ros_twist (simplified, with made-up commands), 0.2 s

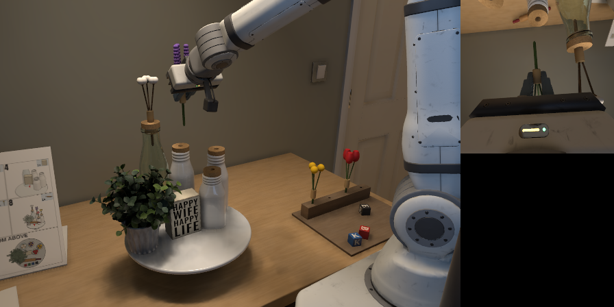R 592 195 399, 82 -3 -57, 3 100 -1, 15. Base. Camera -209 559 591, 79 -49 -37, -53 -85 0

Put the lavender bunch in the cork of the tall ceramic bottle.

twist: {linear: {x: 0.001, y: 0.036, z: -0.133}, angular: {x: 0.00, y: -0.05, z: 0.04}}
gripper: {position: 0.009}
cmd_vel: {linear: {x: 0.000, y: 0.000}, angular: {z: 0.00}}
